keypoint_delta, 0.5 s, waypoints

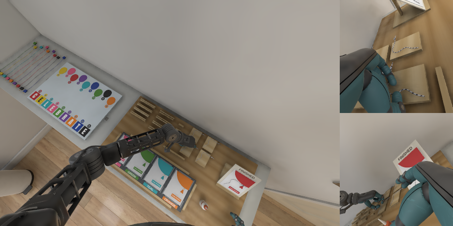R 242 729 -250, -73 13 67, 68 1 74, 96, tips 16 -12 123, 24 106 124, 6 106 126, -10 40 66. L 103 851 116, 3 100 -1, -98 3 17, 5, tips 17 -33 106, 18 -62 108, 6 -43 74, -10 -40 66. Base. Head 3 69. Camera 874, 0 93 36, 100 0 0

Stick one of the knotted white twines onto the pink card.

R500500500t500500500i500500500m500500500r500500500 L500507500505499499496500501t500496500i500504501m500500500r500500500 B500500500 E499500
